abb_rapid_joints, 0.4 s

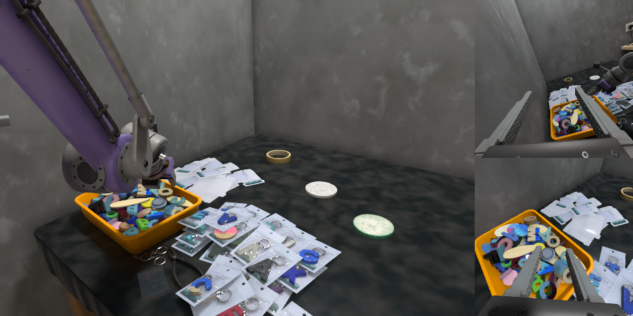R joints 15 14 142 27 36 156, 503 -261 117, 77 5 -64, -4 -99 -12, 45. L joints 3 -7 127 91 51 71, 429 12 323, 66 -75 -8, -75 -63 -21, 80. Torso joints 278. Camera -191 -403 451, 92 -6 -38, -8 -100 -4
T_ROB_R: MoveAbsJ [14.8,14.2,142.0,27.0,36.1,156.3], vmax, fine, tool0;
T_ROB_R: g_MoveTo 45.0;
T_ROB_L: MoveAbsJ [2.6,-7.1,127.4,90.8,51.2,71.1], vmax, fine, tool0;
T_ROB_L: g_MoveTo 80.0;
Set_torso [278.3];

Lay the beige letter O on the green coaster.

T_ROB_R: MoveAbsJ [14.3,15.6,142.4,25.7,36.5,157.9], vmax, fine, tool0;
T_ROB_L: MoveAbsJ [2.7,-7.1,127.4,90.9,51.3,71.1], vmax, fine, tool0;
